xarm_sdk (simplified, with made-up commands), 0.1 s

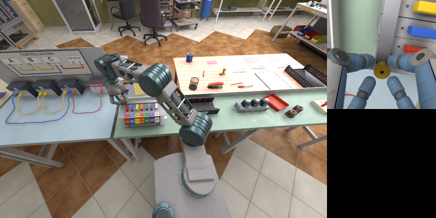R 530 375 166, 0 0 -100, -78 62 0, 34, tips 0 -27 157, 26 0 158, 0 26 157, -27 0 158. Base. Camera 13 155 738, 59 -6 -81, -10 -99 0
arm.set_servo_cartesian([529.7, 375.4, 165.7, -179.9, 0.2, -128.5])
arm.set_gripper_position(181)
arm.move_thumb(0.0, -26.8, 157.3)
arm.move_index(26.4, 0.0, 157.6)
arm.move_middle(0.0, 26.3, 157.4)
arm.move_ring(-26.7, 0.0, 157.8)
base.move(0.0, 0.0, 0.0)

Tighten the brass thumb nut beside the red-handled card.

arm.set_servo_cartesian([529.7, 375.6, 165.5, -179.9, 0.1, -101.0])
arm.set_gripper_position(179)
arm.move_thumb(0.0, -26.0, 157.6)
arm.move_index(26.3, 0.0, 157.7)
arm.move_middle(0.0, 25.8, 157.7)
arm.move_ring(-26.5, 0.0, 157.9)
